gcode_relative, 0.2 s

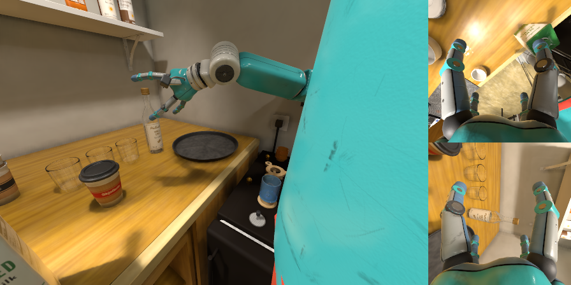R 494 -359 342, 90 21 -38, 41 -68 61, 126, tips 0 -73 123, 72 0 123, 0 72 123, -72 0 123. L 478 103 382, 0 0 -100, 0 -100 0, 126, tips 0 73 123, 73 0 123, 0 -73 123, -73 0 123. Base. Head -58 25. Camera 125 -78 398, 48 -77 -42, -85 -53 0

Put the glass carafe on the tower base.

T1 G91 G1 X-38.4 Y-42.1 Z-48.9 A-2.8 B11.7 C-5.6 S126.1
